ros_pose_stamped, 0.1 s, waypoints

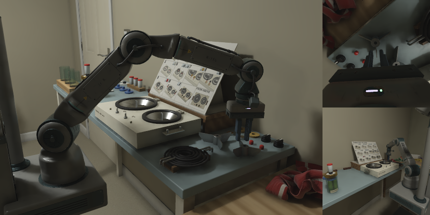R 582 -314 51, -1 0 -100, -88 47 1, 18. Base. Camera -83 -899 412, 49 82 -29, 86 -51 0
pose: {position: {x: 0.5822, y: -0.3137, z: 0.0511}, orientation: {x: 0.514, y: -0.858, z: -0.003, w: 0.003}}
gripper: {position: 0.0183}
base: {forward: 0.0000, left: 0.0000, turn_left: 0.000}

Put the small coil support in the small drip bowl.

pose: {position: {x: 0.5812, y: -0.3154, z: 0.0391}, orientation: {x: 0.512, y: -0.859, z: -0.002, w: 0.002}}
